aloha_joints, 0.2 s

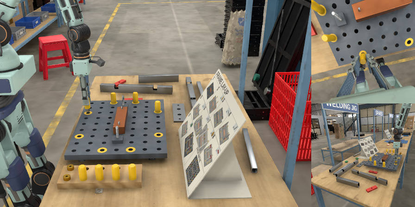R joints -25 28 -23 139 36 19 -30, 343 18 927, 0 0 -100, -1 -100 0, 23. Torso joints 451. Base. Camera 634 -1331 1523, 0 91 -42, 100 -1 -2
[-0.430, 0.486, -0.406, 2.423, 0.626, 0.323, -0.528, 0.17, 0.451, 0.000, 0.000, 0.000]

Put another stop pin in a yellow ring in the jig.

[-0.427, 0.489, -0.401, 2.423, 0.629, 0.320, -0.531, 0.09, 0.451, 0.000, 0.000, 0.000]
